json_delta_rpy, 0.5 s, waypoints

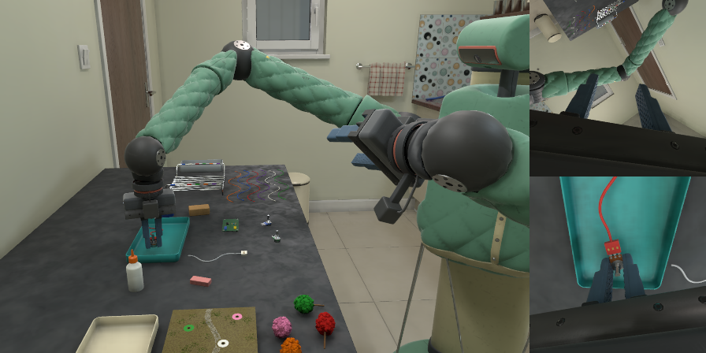R 711 -584 34, 0 0 -100, -84 55 0, 15. L 668 -115 319, -43 -88 -19, 58 -43 69, 50. Camera 1230 168 464, -75 -60 -30, -62 78 -1

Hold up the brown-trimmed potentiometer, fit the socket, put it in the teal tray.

{"right": {"position": {"x": -0.5, "y": 0.2, "z": -18.9}, "rotation": {"roll": 0.1, "pitch": -0.2, "yaw": 0.1}, "grip": 0.00}, "left": {"position": {"x": 0.3, "y": 0.8, "z": -0.2}}}
